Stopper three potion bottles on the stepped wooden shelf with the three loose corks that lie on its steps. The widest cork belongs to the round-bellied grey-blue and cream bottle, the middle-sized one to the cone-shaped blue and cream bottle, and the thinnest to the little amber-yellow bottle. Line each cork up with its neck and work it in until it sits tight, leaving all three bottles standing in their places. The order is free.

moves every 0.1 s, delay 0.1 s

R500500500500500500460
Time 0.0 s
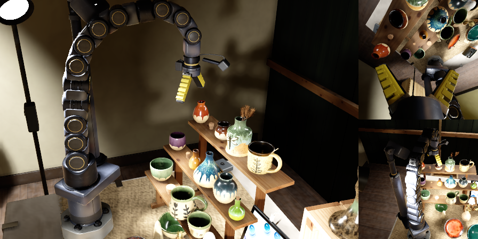C527 R511604501500600501453501412088e465548493

R500506501500500500460
R499513503500500500460
R499523506500500500460
R499533508500500500473e505510503
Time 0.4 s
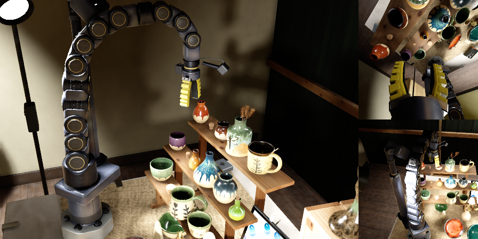C527 R511607501500600501453501412051e465548493

R498542510e508513505
R498545510e510515508
R498546508e512517508
R499545505
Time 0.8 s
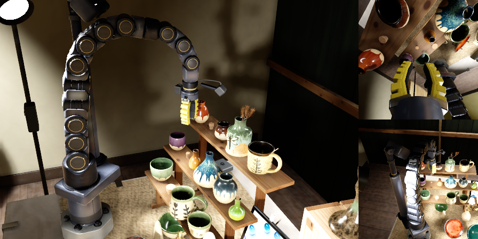C527 R510624505500600501453501412025e468554496

R499540503500500500500
R499533502
R500524501
R500517501
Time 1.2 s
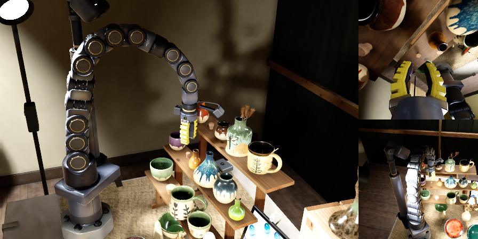C527 R510643507500600500453500412025e474561499

R499510500
hold
hold
hold
hold
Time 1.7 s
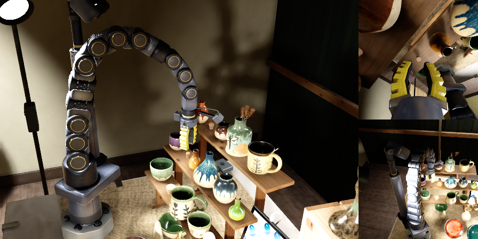C527 R510647507500600500453500412025e476563499

R501506500
R501513500
R500515499
R499513499
R500510500
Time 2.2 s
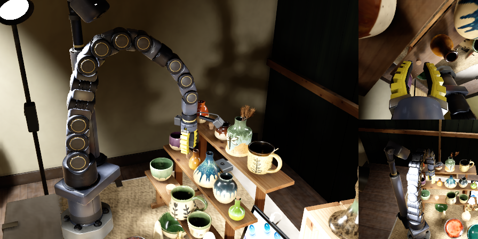C527 R510651507500600500453500412025e478566500

R500507500
R500504500
hold
R499500500500500500483
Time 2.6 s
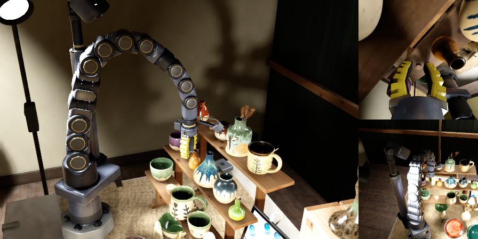C527 R510655507500600500453500412025e480568500

hold
R500500500
hold
hold
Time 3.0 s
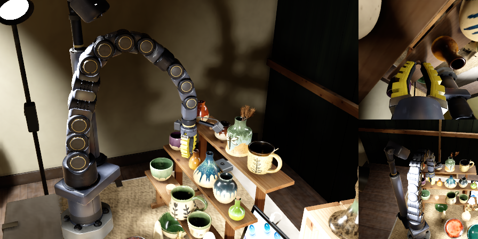C527 R510655507500600500453500412011e480568500

hold
R500490500
R500478500
R501465500
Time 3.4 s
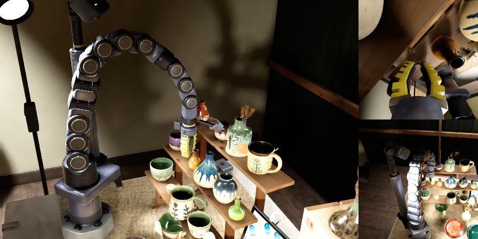C527 R510653507500600500453500412011e479567500

R501458498
R504461491
R507472482
R510485474
